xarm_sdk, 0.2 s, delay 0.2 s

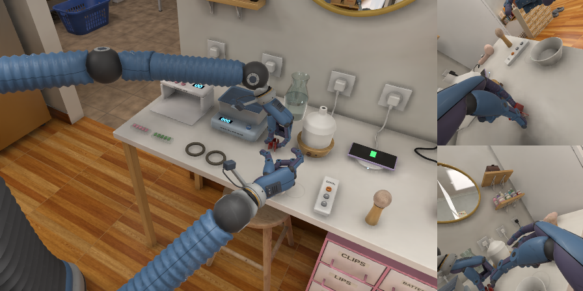R 1000 -118 145, 42 90 -14, 90 -38 23, 44, tips 15 0 143, 15 82 142, 7 35 80, -9 31 71. L 1070 45 29, 0 0 -100, -69 73 0, 17, tips 16 -16 145, 15 -59 142, 6 -36 77, -9 -32 66. Camera 678 -712 750, 19 72 -66, 97 -25 0
right.set_servo_cartesian([1000.1, -118.5, 145.4, 120.8, -74.7, 125.2])
right.set_gripper_position(318)
right.move_thumb(14.7, 0.2, 142.8)
right.move_index(15.2, 82.5, 142.0)
right.move_middle(6.6, 34.9, 80.1)
right.move_ring(-8.5, 31.4, 70.6)
left.set_servo_cartesian([1069.5, 45.3, 29.4, -180.0, -0.3, -136.5])
left.set_gripper_position(126)
left.move_thumb(16.1, -15.5, 144.7)
left.move_index(15.2, -59.1, 142.1)
left.move_middle(6.2, -36.4, 77.4)
left.move_ring(-8.5, -31.5, 66.1)

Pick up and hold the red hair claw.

right.set_servo_cartesian([1000.1, -118.6, 145.5, 120.8, -74.7, 125.1])
right.set_gripper_position(314)
right.move_thumb(14.4, 0.4, 142.8)
right.move_index(14.9, 82.6, 141.9)
right.move_middle(6.6, 34.7, 80.3)
right.move_ring(-8.5, 31.4, 70.7)
left.set_servo_cartesian([1068.3, 45.4, 31.2, -180.0, -0.3, -136.5])
left.set_gripper_position(18)
left.move_thumb(15.3, -26.0, 145.3)
left.move_index(16.2, -48.1, 138.1)
left.move_middle(6.7, -36.5, 72.4)
left.move_ring(-8.5, -33.0, 61.2)
